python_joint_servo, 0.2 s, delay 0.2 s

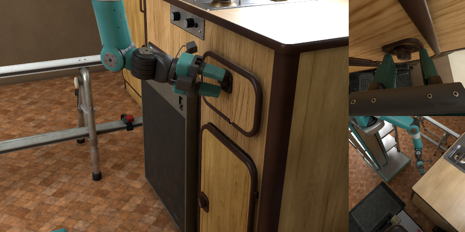R joints -42 110 65 78 -9 6, 707 -13 681, 78 -59 -19, 0 -31 95, 42. Torso joints 714. Camera 228 -867 1056, 35 83 -43, 92 -39 -1
arm.servo_j([-0.736, 1.912, 1.133, 1.359, -0.165, 0.113])
arm.gripper.move(0.042)
torso.move(0.714)

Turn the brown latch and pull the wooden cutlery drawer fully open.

arm.servo_j([-0.736, 1.913, 1.134, 1.361, -0.169, 0.116])
arm.gripper.move(0.000)
